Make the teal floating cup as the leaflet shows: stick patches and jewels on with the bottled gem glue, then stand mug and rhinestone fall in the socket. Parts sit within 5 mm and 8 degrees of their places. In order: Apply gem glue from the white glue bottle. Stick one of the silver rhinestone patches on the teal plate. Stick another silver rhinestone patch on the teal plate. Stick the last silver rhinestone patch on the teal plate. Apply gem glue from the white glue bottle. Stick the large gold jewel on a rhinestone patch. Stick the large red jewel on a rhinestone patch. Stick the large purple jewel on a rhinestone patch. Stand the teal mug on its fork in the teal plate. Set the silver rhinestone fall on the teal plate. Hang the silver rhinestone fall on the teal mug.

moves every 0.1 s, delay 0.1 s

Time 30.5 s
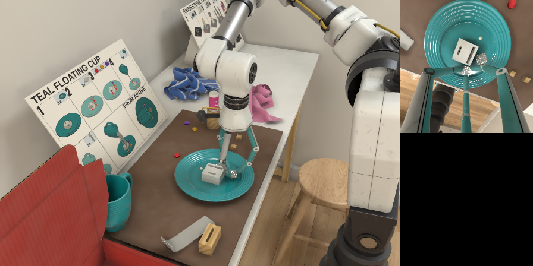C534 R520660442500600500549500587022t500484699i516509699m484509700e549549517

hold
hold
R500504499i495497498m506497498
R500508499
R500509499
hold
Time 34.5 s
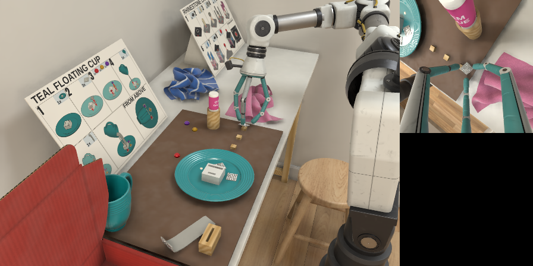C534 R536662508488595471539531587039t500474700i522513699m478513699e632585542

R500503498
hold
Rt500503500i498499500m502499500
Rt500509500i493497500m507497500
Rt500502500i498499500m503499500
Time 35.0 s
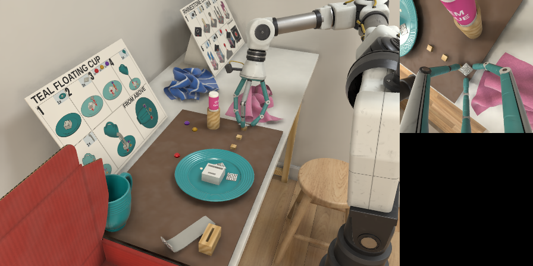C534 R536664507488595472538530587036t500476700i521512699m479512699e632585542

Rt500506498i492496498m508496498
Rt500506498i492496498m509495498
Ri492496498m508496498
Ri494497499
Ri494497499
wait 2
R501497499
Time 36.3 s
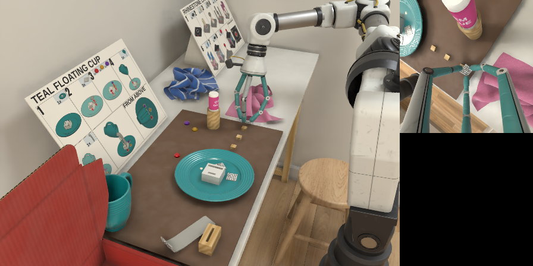C534 R536659508488595472538530588024t500482699i516509699m483510699e633585542

R474450457508496497500e449462507
R466457442509496497500e431452504
R461472432509496497500e417448498
R458485427509496497500
R457499425509495497500
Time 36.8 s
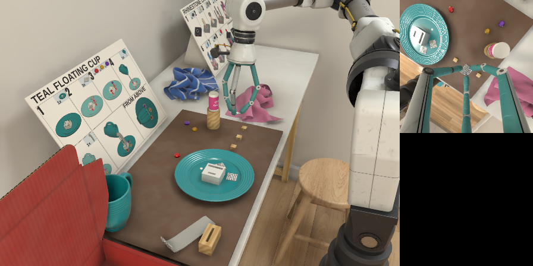C534 R524642490493598483534518592024t500483699i516509699m483510700e611570544

R456508424509495497500
R457517425509495498500e396472460
R458523427508496498500e401479452
R464528435507496498500
R471531446506497499500
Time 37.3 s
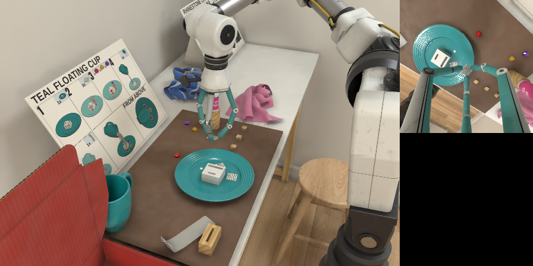C534 R507648462499600496529505596024t500483699i516509699m483510700e568554532

R481532465504498500500
R490530481
R497521492
hold
hold
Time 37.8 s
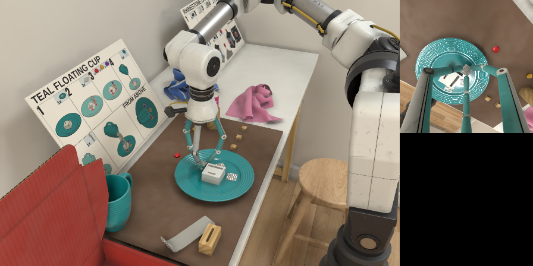C534 R500659451500600500527500596024t500483699i516509699m483510700e548556520

hold
hold
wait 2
R499502498500506500500t500504499i495497499m507496498
R499505498500511500500t500503499m506496498
R499507498500511500500t500502499i496498499m505496498
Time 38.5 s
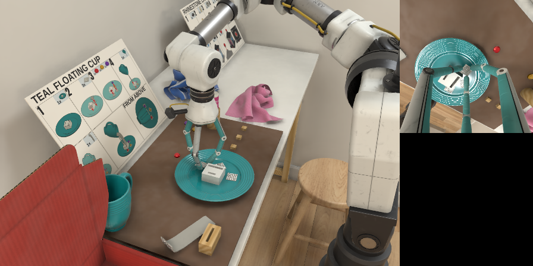C534 R500660451500600500527500596024t500483699i516509699m483510700e547556520

R499508498500509500500m505497498
Ri497499499
Rt500502500m504497499
R500498499t500501500i499500499m503498499
R501496499t500498500i502501500m500500499
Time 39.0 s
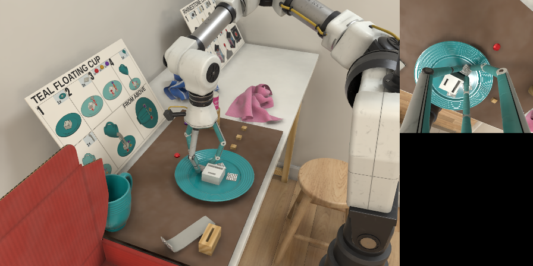C534 R500662450500600500539500592024t500482699i516509699m483510699e546557519

R501495499t500496501i504502501m498501500
Ri503502501
hold
Rt500499500
hold
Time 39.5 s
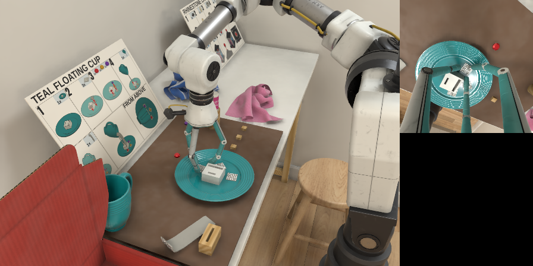C534 R500661450500600500539500592031t500477700i519511700m481511699e546557519

hold
R501487502502498500500e504491499
R502474507504494500500t500498500i502502500m497501500
R506462521509484501500t500493500i507504500m493504500
R510457535513475502500t500491500i509505500m491505500
R513456549517468502500
R515457557518465502500e544475516
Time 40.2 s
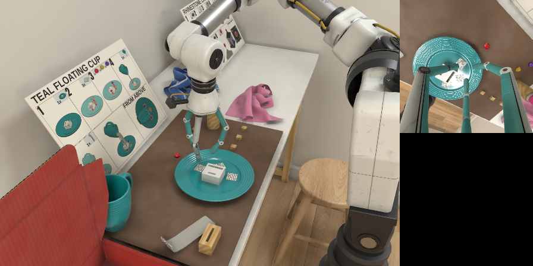C534 R501652457498600507526493596046t500470700i525514700m475514699e551550520

R516460562520463502500e551478520
R517463565520463502500e558485524
R518467567521462502500e564492526
R518471568520463503500e571502528
R518480565519465502500
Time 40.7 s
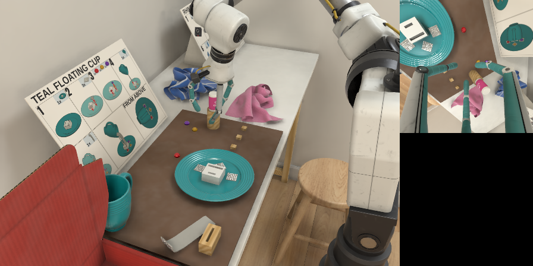C534 R506636483485595528477469592052t500468700i528516700m472516699e572542528

R516491558517469502500
R512507541513478501500
R506520523
R502527508504495500500
R500528501502498500500
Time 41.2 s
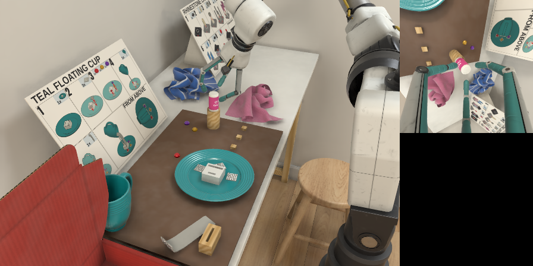C534 R511634505469587538447451569052t500468700i528516700m472516699e595549537

R500520499
Re500503501
R501503499
hold
hold
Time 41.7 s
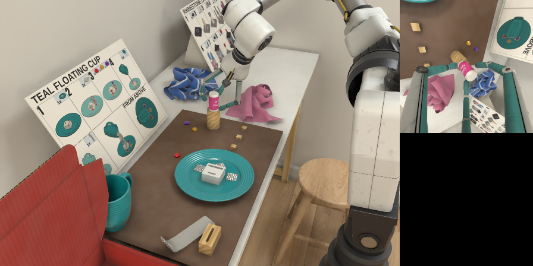C534 R511642506469587539445450567052t500468700i528516700m472516699e593551538

hold
hold
Rt500507500i495497500m505497500
Rt500512500i490494500m510495500
Rt500513500i489494500m510494500
Rt500512500i489494500m510494500
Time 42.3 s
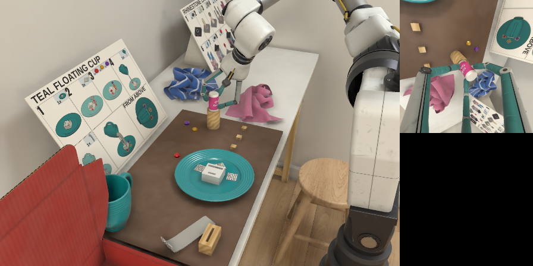C534 R511642506469587539446450567035t500477700i521512700m479512699e593551538

Rt500506500i499500500m500501500
Rt500503498i496498498m504498498
Rt500506497i490494496m510494496
Rt500506497i488493496m512493496
hold
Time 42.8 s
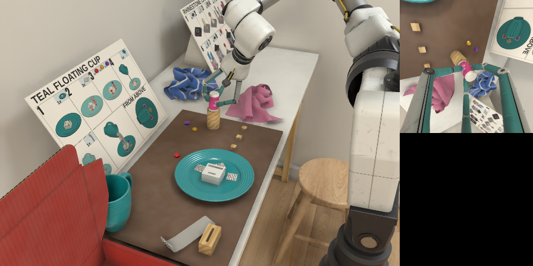C534 R511642506469587539446450567028t500483699i519511700m480511699e593551538

Ri489495497m511495497
hold
Ri489496497m510496497
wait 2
R500486499499500499500
R500473499497500498500
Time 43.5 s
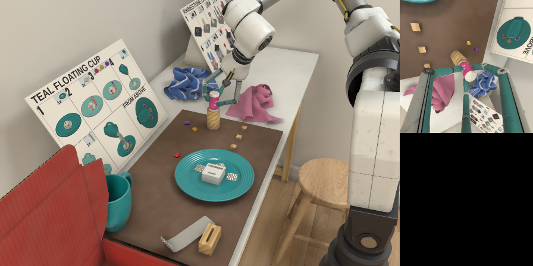C534 R511642506469587539445450567027t500484699i518510700m480511699e593551538

R500457499495500496500
R501448497493500494500
R502449485494500495500
R505455469e497478489
R508470448t500504499i489496497m511497497e481470483
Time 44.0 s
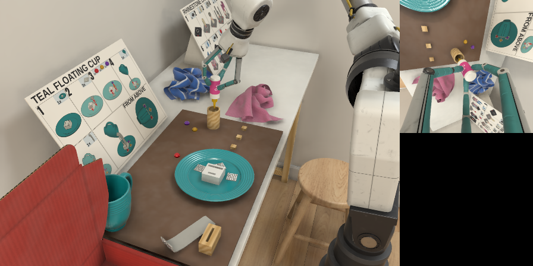C534 R512625504474591532443458571027t500484698i518510700m480511699e598548537

R511484432e466466476
R513497422e455464469
R515505418e448465463
R515509418e444466456
R516513418e441469449
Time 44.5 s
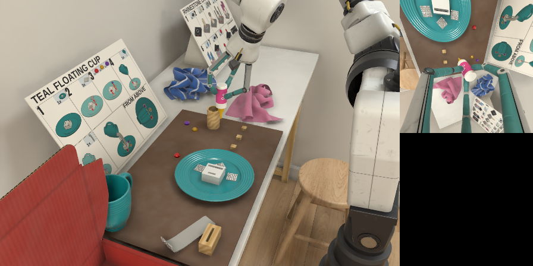C534 R516621477474591532443458571027t500484698i518510700m481511699e583534526

R515518419t500504500i488497497m511496497e438473442
R515521423e439479437
R513526433e445487441
R511529447e453496449
R508531466e464504464
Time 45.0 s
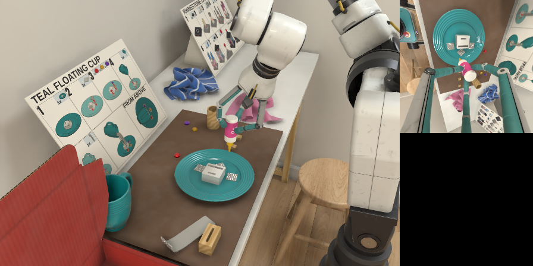C534 R521629446474591533443458571027t500485699i518511700m481511699e558522501

R505529482e474508479
R502520493
hold
Rt500503499m512497497
hold
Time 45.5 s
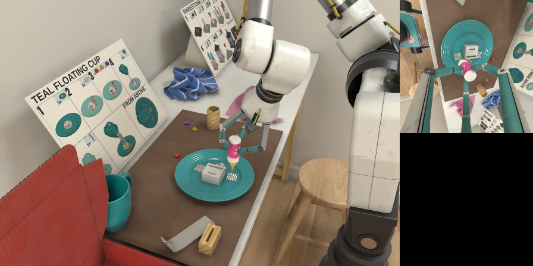C534 R522638440474591532443459571027t500485699i518511700m481511699e547523491

hold
hold
R501499498
hold
Rm512497497
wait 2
R499502499500500499500
R499506498501500499500
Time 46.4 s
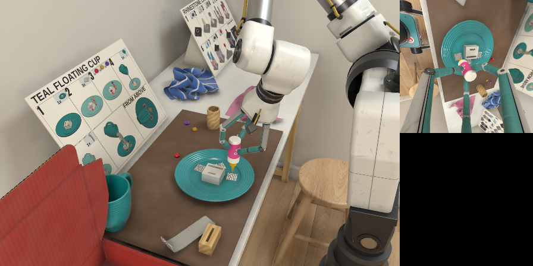C534 R522638440474591532443459571027t500485699i518511700m481511699e547523491

R499509498
R499509498
R500506499
hold
R501496499t500502499
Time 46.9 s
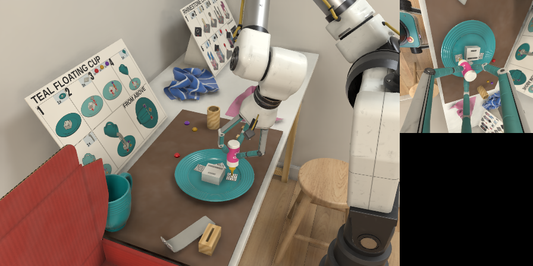C534 R522642440475591532442459571027t500485699i518511700m481511699e544525489

R500491500
R497489511
R492491523
R483496530e519508536
R476500529e514511531
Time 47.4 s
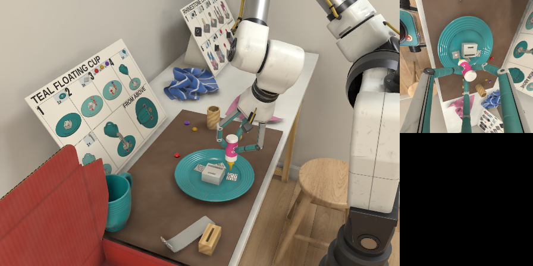C534 R520639444475591532442459571027t500484699i518511700m481511699e547525494

R479505519e506510519
R488509510e499509509
R495508503e497505503
R499504499
R500496498
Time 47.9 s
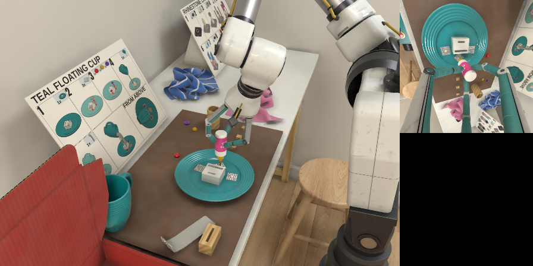C534 R514642451475591532442459571027t500484699i518511700m481511699e550528501

R498491498
R486489501
R473491502
R465495496
R464500489
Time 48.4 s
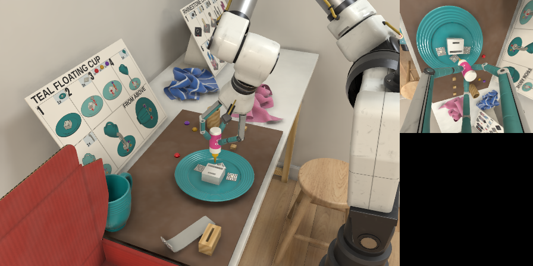C534 R509639452475591532442459571027t500484699i518511700m481511699e550528501

R474506487
R486509491e488505491
R495508495
R500503498
R501496499
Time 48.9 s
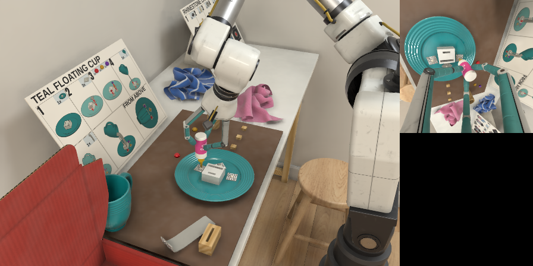C534 R501642449475591533442459571027t500484699i518511700m481511699e544531498

R501489500
R502479506
R503471515
R506466532
R509464549e554498547
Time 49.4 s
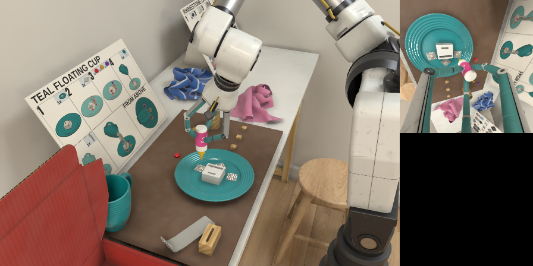C534 R501635452475591532442459571027t500484699i518511700m481511699e548529500

R512467563e564504554
R513471570e569511555
R514476573e570519553
R514480575e570525548
R514484575e569530543
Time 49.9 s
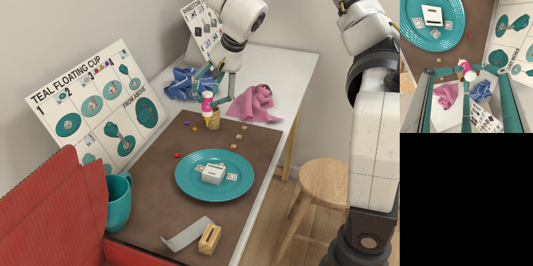C534 R506624478475591532442460571027t500484699i518511700m481511699e573531520

R514491573e564533537
R512503561
R509516546
R506528527
R503535512
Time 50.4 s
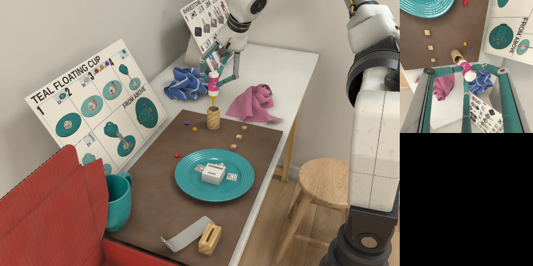C534 R511624504475592532442460571027t500484699i518511700m481511699e596543534

R501537503
R500533499
R500522498
R501511498
hold
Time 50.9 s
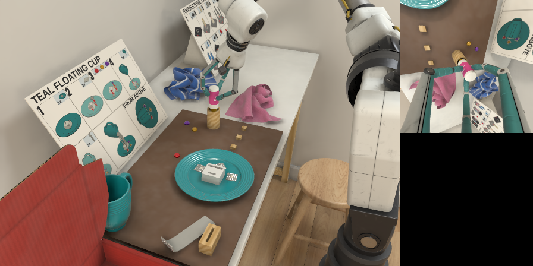C534 R511637506475591532442459571027t500484699i518511700m481511699e595549537

hold
hold
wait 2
R500500499
R500501498501500501500
R501502498
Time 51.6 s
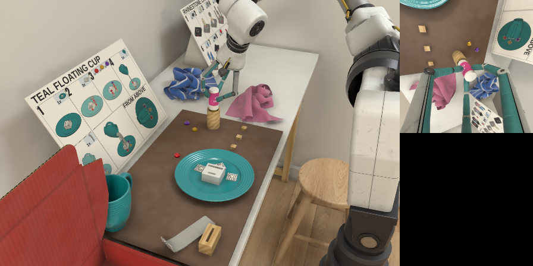C534 R511638506475591532442459571027t500484699i518511700m481511699e595549537

R501503498
R501504498
R501505499
R500505499
R500505499
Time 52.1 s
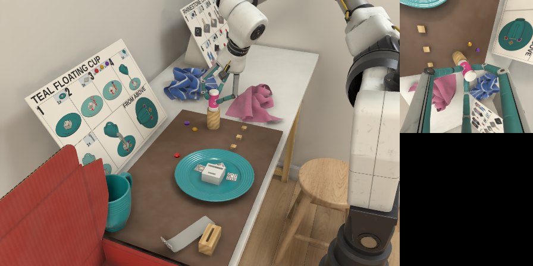C534 R511640506474591533443458570027t500484699i518511700m481511699e594550538

R500504498
hold
R501501498
hold
hold
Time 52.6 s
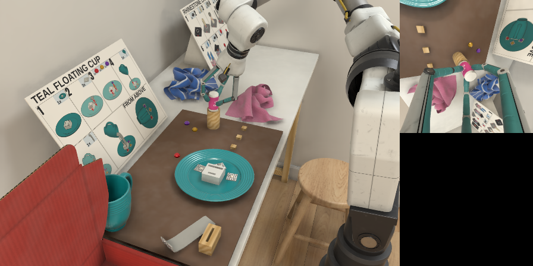C534 R511641506474591533443458570027t500484699i518511700m481511699e593551538

hold
Ri488497497
Rt500491503i499503501m501502501
Rt500468507i519513504m477515506
Rt500442504i542525505m459524504
Rt500445499i551527500m445530498
Rt500461495i537519496m460521495
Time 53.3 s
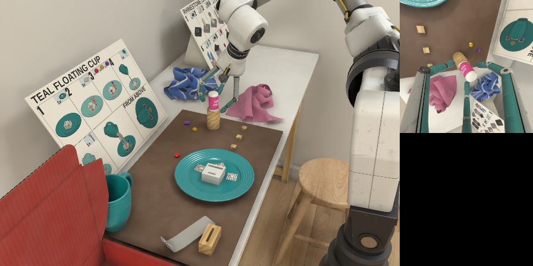C534 R511642506474591533443458570087t500448706i540525705m458526705e593551538

Rt500477495i524513494m478512495
hold
hold
R496489500499500499500t500503500i498499500m502499500
R490482502498501498500t500509500i492495500m507496500
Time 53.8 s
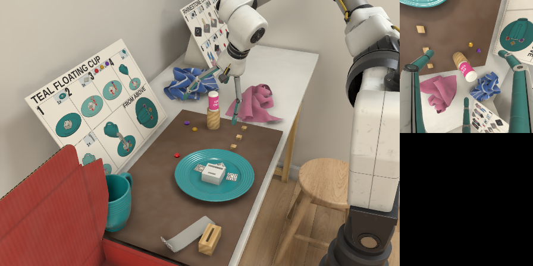C534 R511642506474591533443458570175t500404700i582548699m417548700e593551538

R480483506496501497500t500512500i490494500m510494500
R472491509495501496500t500511500i490494500m509495500
R466500510494501496500t500512500i490494500m509495500
R464505510493501495500t500511500i490494500m509495500
R464509508493502495500t500511500i490494500m509495500
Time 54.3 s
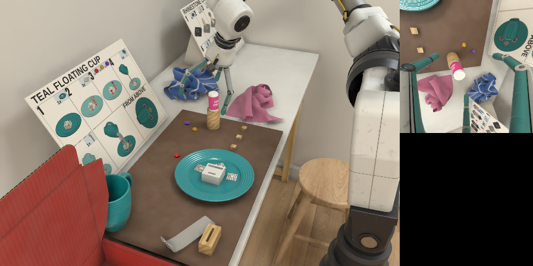C534 R503638508479594528442465573146t500421700i568539700m430540700e590550537

R465512507493502495500t500511500i490494500m509494500e473506496
R467517504493502496500t500511500i490494500m509494500
R469520503493501496500t500511500i490494500m509494500
R473524499493501496500t500512500i490494500m510495500
R478528497493501495500t500512500i490494500m510495500
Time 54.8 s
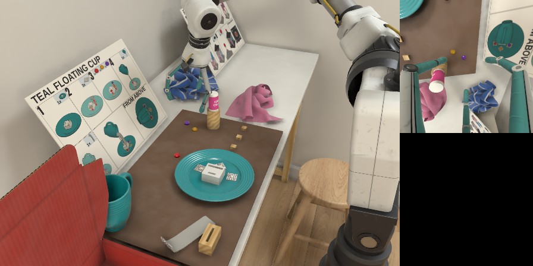C534 R490644511487597519442477578108t500440700i551529700m445531700e578553535

R487530492493501495500t500512500i490494500m510495500
R496531489493501495500t500512493i489494492m510494500
R507528486493502496500t500512482i489494482m510494494
R515525484493502496500t500512471i490495471m510494483
R523521483493502495500t500511477i491495477m510494472
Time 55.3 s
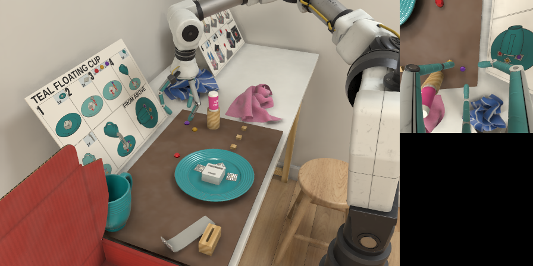C534 R485656508494599509442489581066t500462691i532518690m462522698e569560534

R526518484493501495500t500511488i492495488m509495476e509511507
R522521488494501496500t500510497i492495497m509495486
R515523491t500506500i495497500m509495496
R508518495t500502500i498499500m499500499
Rt500505498i495497498m501499498
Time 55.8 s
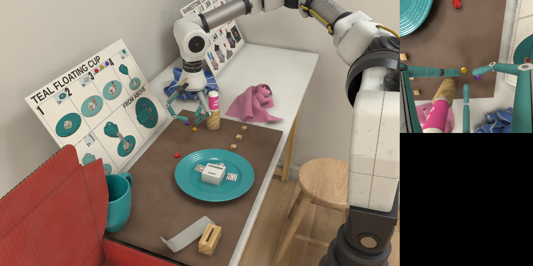C534 R494665502500600501443499582031t500479668i518510668m480512668e571565537

Rt500501500i499499500m503499500
Rt500501499i498499499m504498499
Rt500498501i501501501m503498501
hold
hold
R501505499
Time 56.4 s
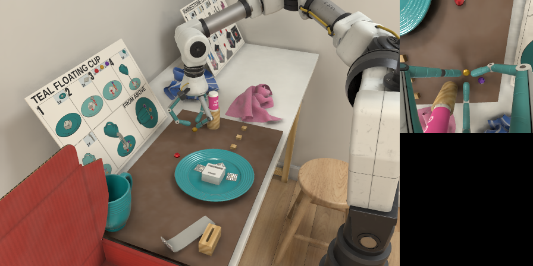C534 R495668501500600500443500582026t500481667i516509667m483510667e571566537

R501510499
R501513499
R501511499
R501507499
hold
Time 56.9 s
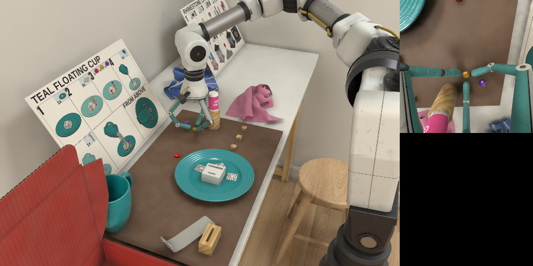C534 R495671501500600500443500582026t500481668i516509667m483509667e571568537

hold
hold
Rt500505500i496498500m504498500
hold
Rt500505500i496497500m504498500
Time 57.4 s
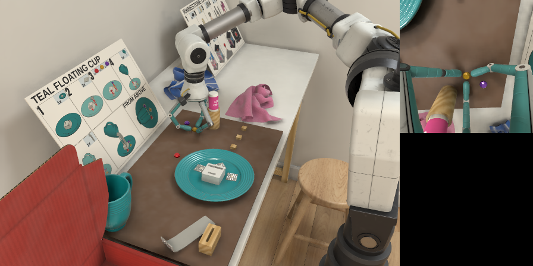C534 R495673502500600500443500582021t500484668i514508667m485508667e570568537

Rt500505500i496497500m504498500
Rt500505500i496497500m504498500
Rt500502500i499500500m501500500
Rt500502498i497499498m503498498
Rt500503497i495497496m505497496
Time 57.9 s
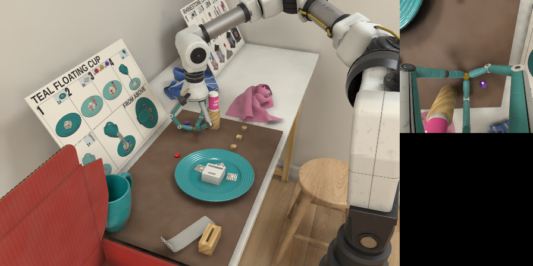C534 R495672501500600500443500582012t500489668i511506668m489507668e570568537

Ri495497497m505497497
hold
hold
R500496498
R499492498
R494484499
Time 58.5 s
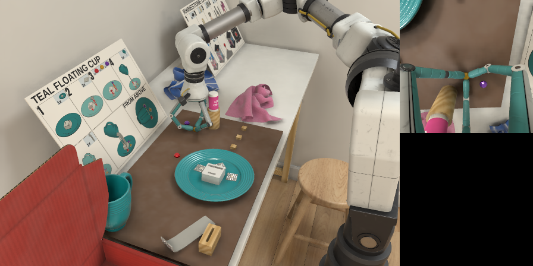C534 R495672501500600500443500582011t500489666i511506667m489506667e570568537

R488476497
R477470485500499500500e482488489
R471468469500498500500e471484482
R481471448500497500500
R499477432500497500500
